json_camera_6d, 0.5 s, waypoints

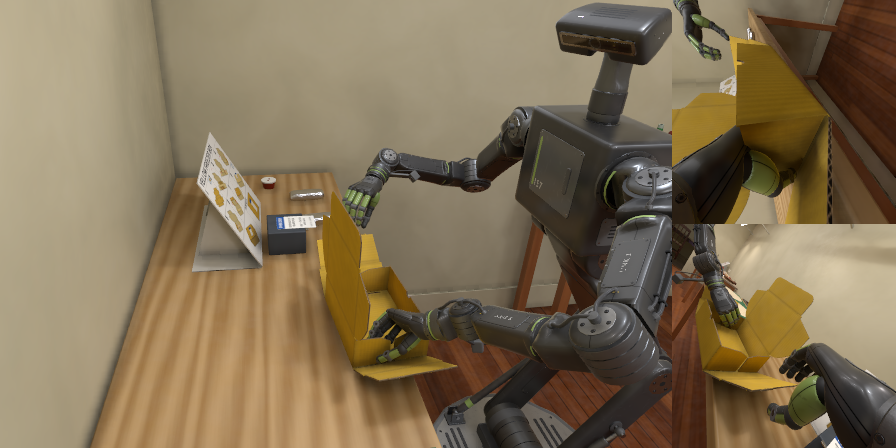R 68 -5 1365, -28 96 -1, -36 -12 -93, 47, tips 15 16 124, 21 77 125, 4 78 125, -12 79 121, -27 80 109. L 91 276 1067, -73 68 10, 30 45 -84, 0, tips 16 -32 124, 21 -48 125, 3 -47 125, -12 -48 122, -27 -49 109. Base. Camera 1565, 2 -88 -47
{"right": {"position": [0.068, -0.005, 1.365], "rotation": [0.889, 0.255, -0.379, -0.361, -0.115, -0.925], "gripper": 0.047, "thumb": [0.015, 0.016, 0.124], "index": [0.021, 0.077, 0.125], "middle": [0.004, 0.078, 0.125], "ring": [-0.012, 0.079, 0.121], "little": [-0.027, 0.080, 0.109]}, "left": {"position": [0.091, 0.276, 1.067], "rotation": [0.616, 0.577, 0.536, 0.305, 0.453, -0.838], "gripper": 0.000, "thumb": [0.016, -0.032, 0.124], "index": [0.021, -0.048, 0.125], "middle": [0.003, -0.047, 0.125], "ring": [-0.012, -0.048, 0.122], "little": [-0.027, -0.049, 0.109]}, "base": [0.000, 0.000, 0.000]}

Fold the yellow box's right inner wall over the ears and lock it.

{"right": {"position": [0.059, 0.012, 1.291], "rotation": [0.700, 0.365, -0.614, -0.490, -0.379, -0.785], "gripper": 0.047, "thumb": [0.015, 0.016, 0.124], "index": [0.021, 0.078, 0.125], "middle": [0.004, 0.078, 0.125], "ring": [-0.012, 0.079, 0.121], "little": [-0.027, 0.080, 0.109]}, "left": {"position": [0.092, 0.278, 1.068], "rotation": [0.613, 0.579, 0.538, 0.306, 0.454, -0.837], "gripper": 0.000, "thumb": [0.018, -0.038, 0.122], "index": [0.021, -0.048, 0.124], "middle": [0.004, -0.044, 0.124], "ring": [-0.013, -0.047, 0.122], "little": [-0.027, -0.049, 0.109]}, "base": [0.000, 0.000, 0.000]}
